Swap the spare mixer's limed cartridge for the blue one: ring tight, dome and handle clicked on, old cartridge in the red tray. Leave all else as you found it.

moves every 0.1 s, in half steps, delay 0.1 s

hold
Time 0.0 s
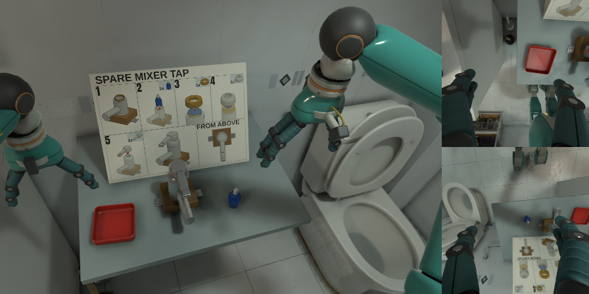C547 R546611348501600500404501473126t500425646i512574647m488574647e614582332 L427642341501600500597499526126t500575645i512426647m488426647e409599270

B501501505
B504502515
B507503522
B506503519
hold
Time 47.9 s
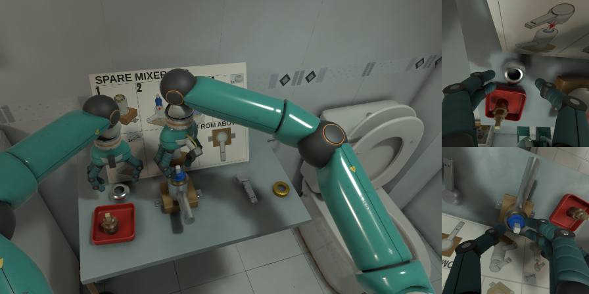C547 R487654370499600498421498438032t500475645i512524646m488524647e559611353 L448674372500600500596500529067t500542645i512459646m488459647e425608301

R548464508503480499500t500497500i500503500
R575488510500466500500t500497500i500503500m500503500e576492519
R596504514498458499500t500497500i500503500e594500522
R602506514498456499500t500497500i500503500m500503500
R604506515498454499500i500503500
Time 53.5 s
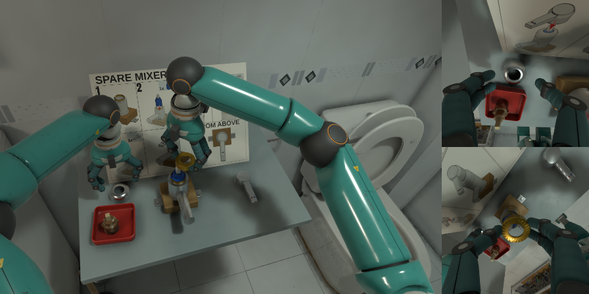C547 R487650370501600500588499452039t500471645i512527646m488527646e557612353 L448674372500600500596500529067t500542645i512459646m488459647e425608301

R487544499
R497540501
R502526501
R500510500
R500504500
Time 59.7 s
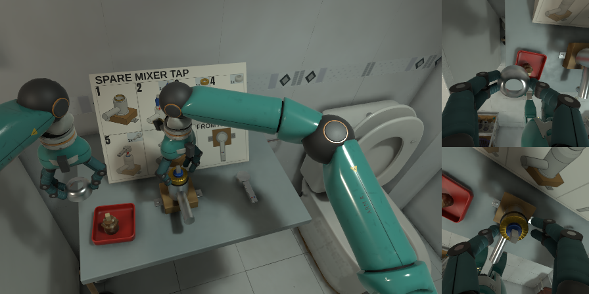C547 R486662370500600500552500586053t500464646i512534646m488534647e559606352 L436648348500600500596500529045t500530645i512468646m488468646e412598278

R500500500499394497500e499512504
R498500499501394498500
R500500500500394500500
R500502500498394499500e500512504
R500500500499394497500
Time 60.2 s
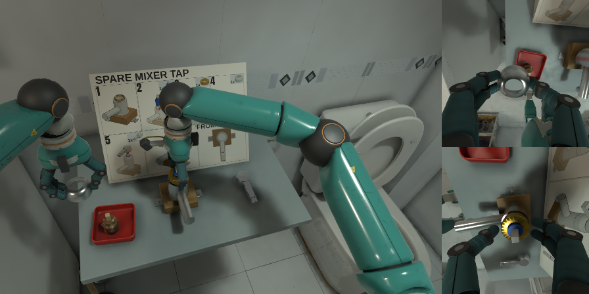C547 R486662370500600500456500590053t500464646i512534646m488534647e559610353 L436648348500600500596500529045t500530645i512468646m488468646e412598278

R501500498501394498500
R500500500500394500500e500510504
R500500500498394499500
R500500500499394497500
R500502500501394498500e499506502
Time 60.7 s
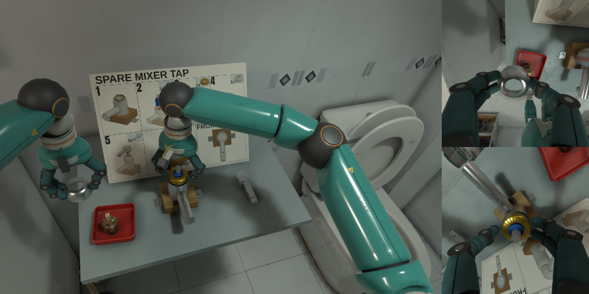C547 R486662370500600500401500512053t500464646i512534646m488534647e559613354 L437648348500600500596500529045t500530645i512468646m488468646e412598278

R500500500500394500500
R500500500498394499500
R500502500498394499500e499508502
R500502500500394500500
R500498500501394498500
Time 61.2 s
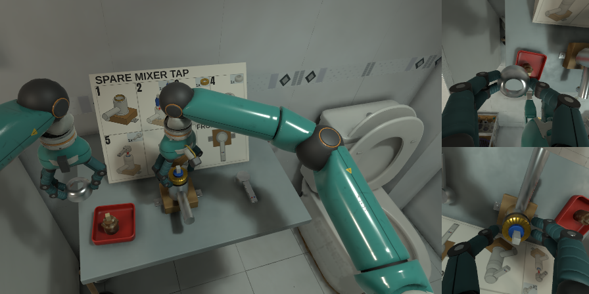C547 R486662370500600500436500423053t500464646i512534646m488534647e559615355 L436648348500600500596500529045t500530645i512468646m488468646e412598278

R500500500501394498500
R498500499498394499500e500506500
R500502500498394499500
R500500500500394500500
R501500498500394500500e499504502
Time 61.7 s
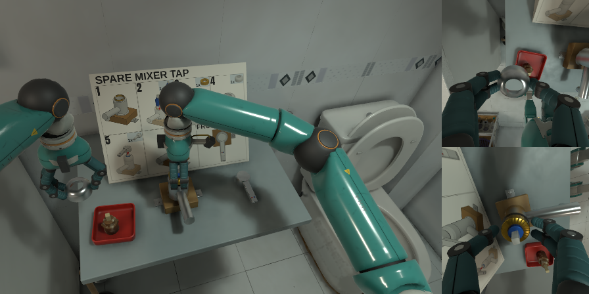C547 R486662370500600500520500402053t500464646i512534646m488534647e559617355 L436648348500600500596500529045t500530645i512468646m488468646e412598278

R500500500501394498500t500505500i500495500m500495500
R500500500501394498500
R500500500500418500500t500505500m500495500
R500500500500460500500t500501500i500495500m500495500
Ri500495500m500495500
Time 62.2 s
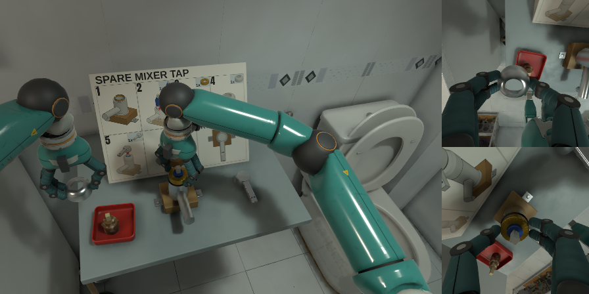C547 R486662370500600500588500452045t500467646i512529646m488529647e558619356 L436648348500600500596500529045t500530645i512468646m488468646e412598278

Rt500505499i500497500m500497500
R500500500500500500500t500518495i500490497m500489497
Rt500531488i500480493m500479493
Rt500535485i500476491m500475490
R501500498500524500500t500531488i500479493m500477492e503494499 L500500500
R501498498500566500500i500478493
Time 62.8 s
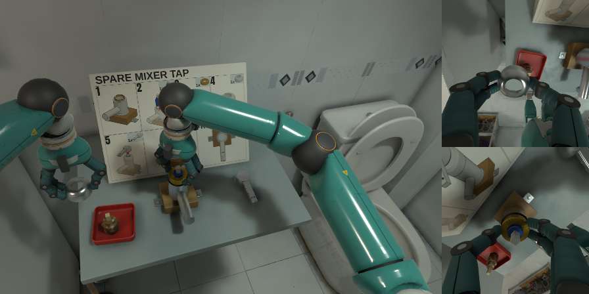C547 R486662370500600500587500451038t500470645i512525646m488526646e558619356 L436648348500600500596500529045t500530645i512468646m488468646e412598278

R501498498499596502500t500530489e503490499
R501498498501606503500t500529489i500479493m500478493
R501498498502606501500
R500498500500606500500t500529490i500480494e501488496
R502498501500606500500t500528490m500479493
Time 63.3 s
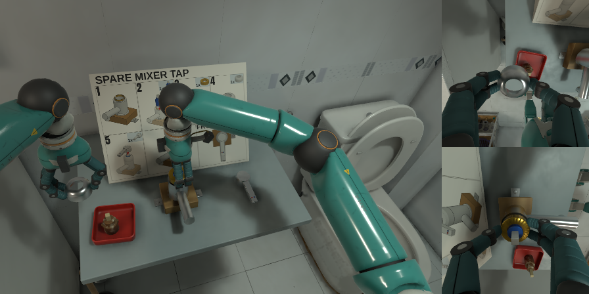C547 R486662370500600500516500401038t500470645i512525646m488526646e559617355 L436648348500600500596500529045t500530645i512468646m488468646e412598278

R502498501502606501500
R502498501502606501500
R502498501502608501500e501490498
R502498501502608501500
R502498501502606501500t500526491i500480494
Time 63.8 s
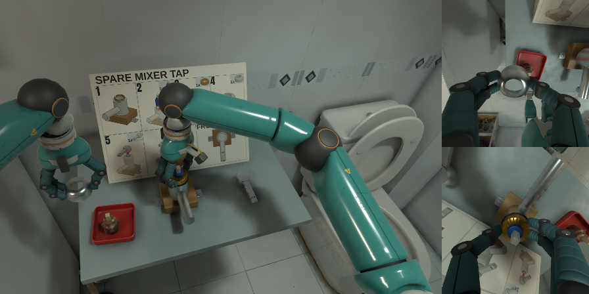C547 R486662369500600500426500433038t500471645i512526646m488527646e559615355 L436648348500600500596500529045t500530645i512468646m488468646e412598278

R502498501502606501500e503488497
R501498503502606501500
R503498503502608501500
R504498501500608500500e501488496
R504498501500606500500m500479493
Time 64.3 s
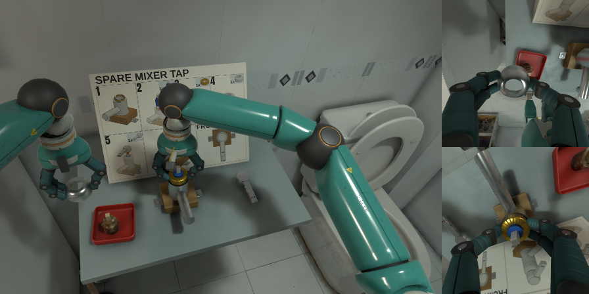C547 R486663369500600500403500526038t500471645i512526646m488527646e559613354 L436648348500600500596500529045t500530645i512468646m488468646e412598278

R504498501502606501500i500480494e501486496
R504498501502608501500
R504498501500608500500t500525492e502486494
R504498501500606500500
R504498501500606500500
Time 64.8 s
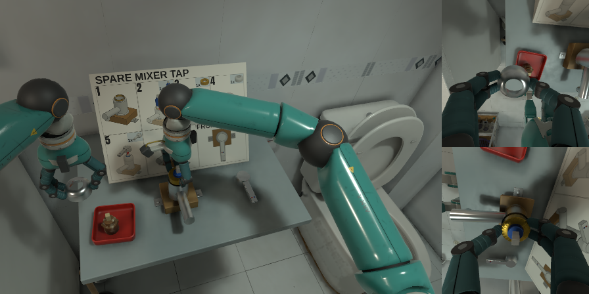C547 R486663369500600500460500592038t500471645i512526646m488527646e559610353 L436648348500600500596500529045t500530645i512468646m488468646e412598278

R504498501500606500500e500484494
R504498501502606501500
R504498500502608501500t500525492i500481494m500480494
R504496500499608502500e502484494
R504496500499606502500t500513497i500491498m500490498
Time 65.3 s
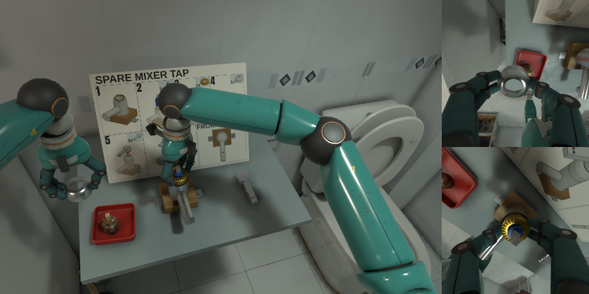C547 R486663370500600500564500577039t500471645i512526646m488527646e559606352 L436648348500600500596500529045t500530645i512468646m488468646e412598278

R504496500500606500500t500501500i500500501m500500501
R503496499500582500500t500499500i500502500m500502500e497484492
R503498499500538500500t500498500i500503500m500503500
Rt500497499i500504499m500504499
R502500501500502500500t500496500i500506500m500506500
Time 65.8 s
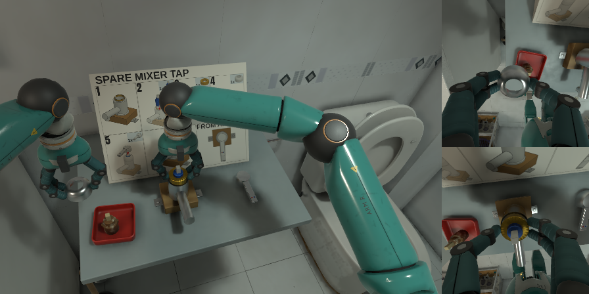C547 R486663369500600500598500521045t500467646i512528647m488529647e559603350 L436648348500600500596500529045t500530645i512468646m488468646e412598278

R500500500500478500500t500496500i500506500
R500500500501434498500t500498500
R500500500501404498500t500501500
R500502500500396500500t500501500e502512507
R500502500500394500500
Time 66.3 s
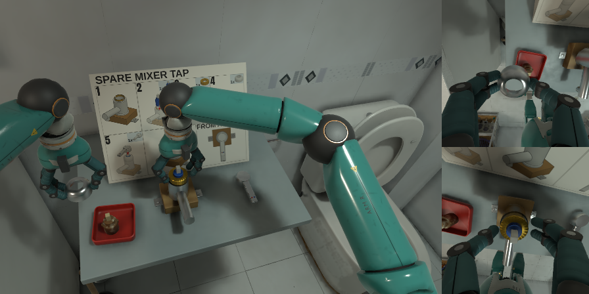C547 R486662370500600500575500567053t500464645i512534646m488534647e559606352 L436648348500600500596500529045t500530645i512468646m488468646e412598278

R500500500499394497500
R500500500499394497500
R498500499500394500500e500510504
R500502500500394500500
R500500500501394498500
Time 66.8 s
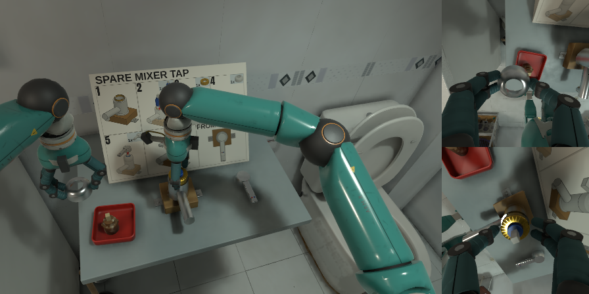C547 R486663370500600500485500599053t500464646i512534646m488534647e560610353 L436648348500600500596500529045t500530645i512468646m488468646e412598278

R500500500499394497500e499510502
R500500500498394499500
R500500500498394499500
R500500500501394498500e499506502
R500500500501394498500
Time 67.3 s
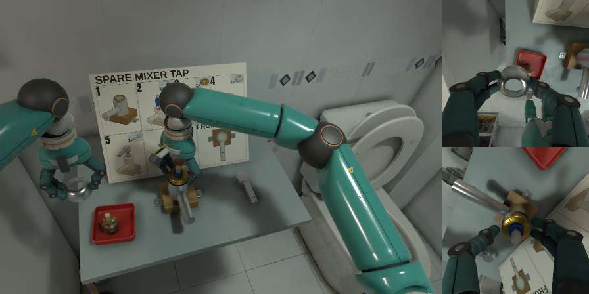C547 R486662370500600500413500549053t500464646i512534646m488534647e559613354 L436648348500600500596500529045t500530645i512468646m488468646e412598278

R500500500498394499500
R500502500498394499500e501510503
R500500500500394500500
R501500498501394498500
R500500500501394498500e497506501
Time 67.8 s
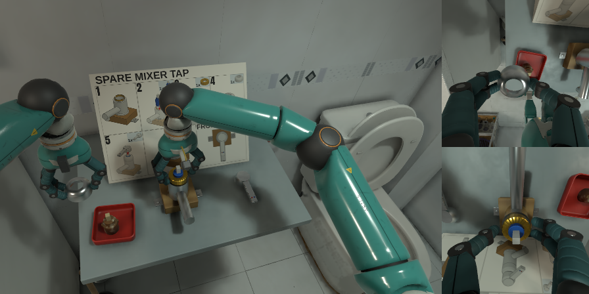C547 R486662370500600500416500445053t500464646i512534646m488534647e559615355 L436648348500600500596500529045t500530645i512468646m488468646e412598278

R498500499498394499500
R500500500498394499500
R500502500500394500500e499504502
R500502500500394500500
R500500500501394498500
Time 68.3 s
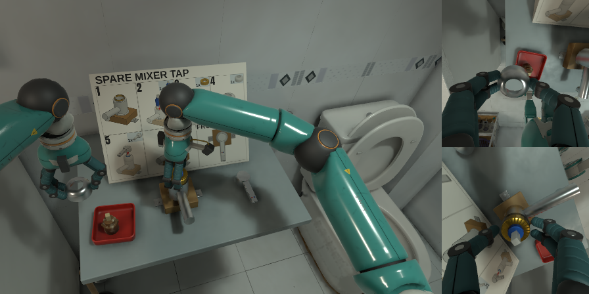C547 R486663370500600500500500400053t500464646i512534646m488534647e559617355 L436648348500600500596500529045t500530645i512468646m488468646e412598278

R500500500501394498500
R500500500498394499500t500505500i500495500m500495500e500502500
R500500500498394499500
R500498500500418500500t500505500m500495500 Lt500467487m500530490
R501500498500460500500t500500499i500495500m500495500
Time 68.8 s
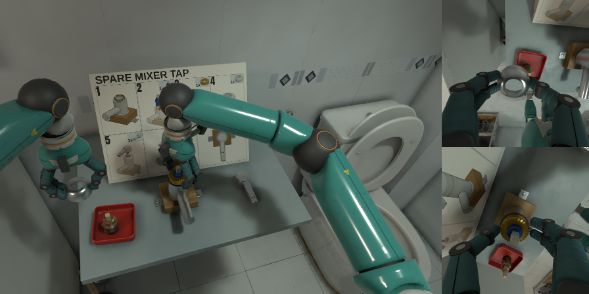C547 R486662370500600500578500438047t500467646i512532646m488531647e559618356 L436648348500600500596500529045t500530645i512468646m488468646e412598278

Rt500499500i500495500m500495500
Rt500504499i500498499m500498499
R500500500500500500500t500518496i500490497m500490497
Rt500532489i500481494m500479493
Rt500538483i500474490m500473489
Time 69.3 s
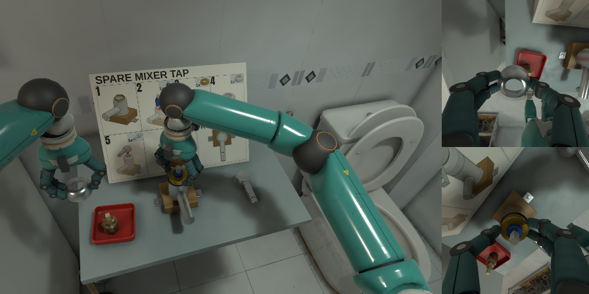C547 R486663370500600500588500453040t500469645i512526646m488526646e559619356 L436648348500600500596500529045t500530645i512468646m488468646e412598278

R501500498500524500500t500535485i500476491m500474490
R503500499500566500500t500533486i500476492m500474491
R503498499502596501500t500532488i500477493m500476492e503490499
R503498499502606501500t500531488i500478493
R502498501500608500500t500530488i500479493m500477492
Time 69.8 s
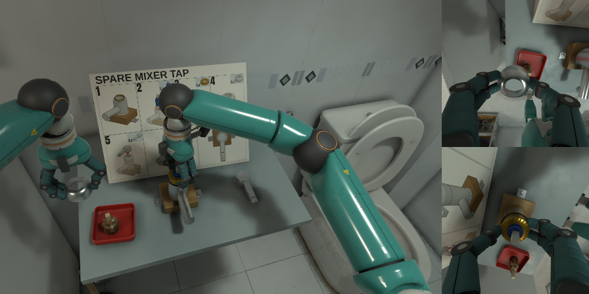C547 R486663370500600500545500411038t500470645i512525646m488526646e559618356 L436648348500600500596500529045t500530645i512468646m488468646e412598278

R502498501500608500500t500529489i500480494m500478493e499490497
R502498501502608501500
R502498501502608501500t500528490
R502500501502608501500e501490498
R502498501502608501500
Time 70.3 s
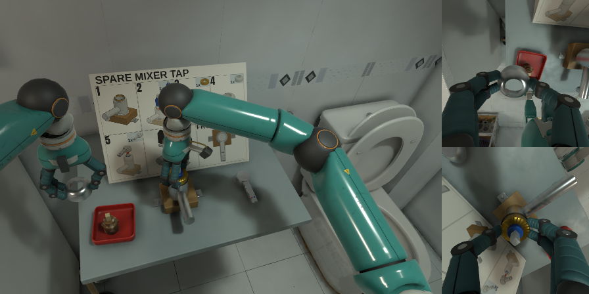C547 R486663370500600500449500414038t500470645i512526646m488526646e559616355 L436648348500600500596500529045t500530645i512468646m488468646e412598278

R502498501502608501500
R504498501502608501500t500527490i500480494m500479493e501488498
R504498501502608501500
R504498501502608501500t500526491
R504498501500608500500i500481494m500479494e501488496
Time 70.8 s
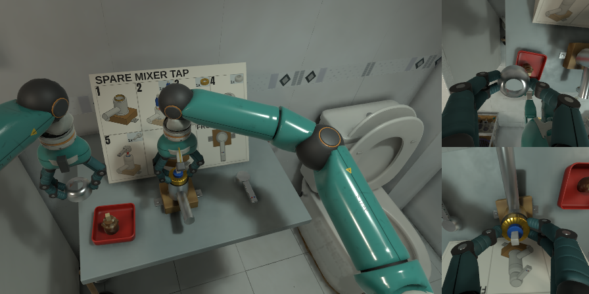C547 R486663369500600500401500486038t500471645i512526646m488526646e559614355 L436648348500600500596500529045t500530645i512468646m488468646e412598278

R504498501500608500500
R504498501500608500500
R504498501500606500500e500484496
R504498501500606500500
R504498501502608501500t500524491
